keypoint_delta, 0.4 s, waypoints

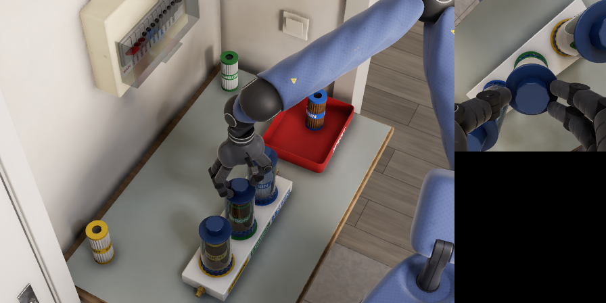R 13 1384 1034, -1 100 1, -95 0 -31, 47, tips 0 -36 177, 15 34 178, -15 34 178. Camera 2472, -1 77 63, 100 1 0

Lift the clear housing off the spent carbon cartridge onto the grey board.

R500500500500499477502499521t500500500i500500500m500501500
